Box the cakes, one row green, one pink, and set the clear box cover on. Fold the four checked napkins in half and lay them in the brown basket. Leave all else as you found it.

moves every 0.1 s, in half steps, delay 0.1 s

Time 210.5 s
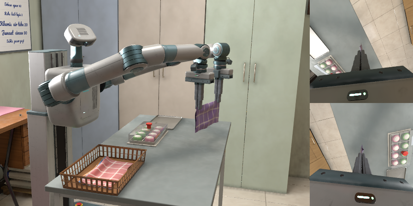C512 R552593643501600502421500561002e477530609 L583593684499600499579500438002e527538754

B502460433
B502465442
B502472453
B502480466
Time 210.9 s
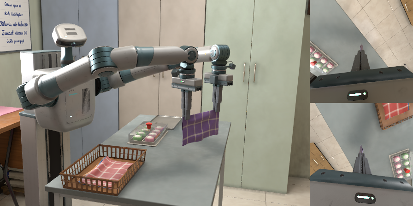C512 R532593598502600502434500575002e451530577 L571593632499600499566500425002e528538710

B501489481
hold
hold
R500498506499502501500
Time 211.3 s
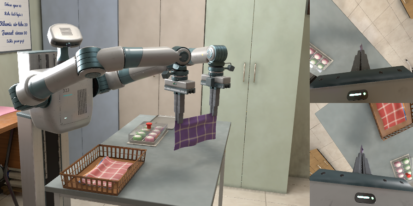C512 R526593587502600502437500578002e441531568 L566593619499600499562500422002e527538695

hold
hold
hold
hold
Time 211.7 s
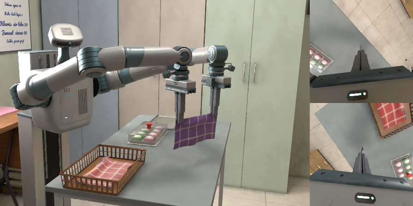C512 R526593588501600501438500578002e442531568 L566593620499600499562500422002e527539695

R497498500
hold
hold
hold
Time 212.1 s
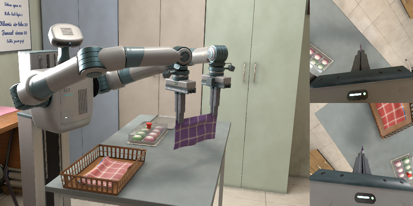C512 R526593588501600501438500578002e442531568 L567593620499600499562500422002e527539695

hold
hold
hold
hold
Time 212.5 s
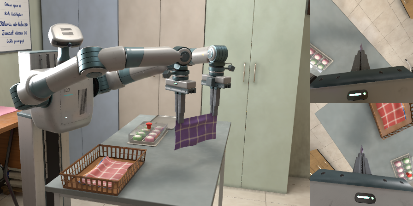C512 R526593588502600501438500578002e442531568 L567593620499600499562500422002e527539695

hold
hold
hold
hold
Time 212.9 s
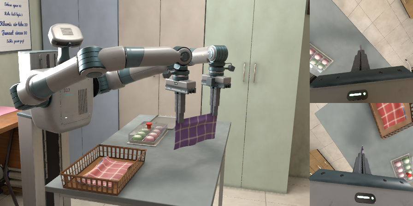C512 R526593588502600501438500578002e442531568 L567593620499600499562500422002e527539695

hold
hold
hold
R494498500 L494498500
R492498497500498500500 L490498498500498500500
